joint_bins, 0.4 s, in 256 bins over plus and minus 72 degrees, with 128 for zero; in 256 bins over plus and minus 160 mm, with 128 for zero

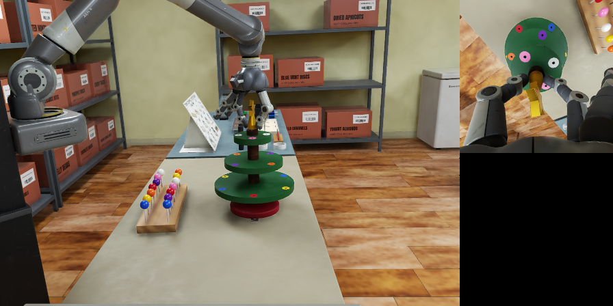R joints 21 40 -14 83 -8 68 -154, 605 -316 305, 0 0 -100, -14 99 0, 29, tips 0 -27 176, 30 125 157, 0 25 178, -30 125 157. Torso joints 859. Base. Camera -308 -1205 580, 65 71 -28, 73 -68 -4

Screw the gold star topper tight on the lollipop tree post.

124 129 122 128 133 129 140 16 128 139 124 128 124 132 128 109 120 128 124 131 127 128 128 128
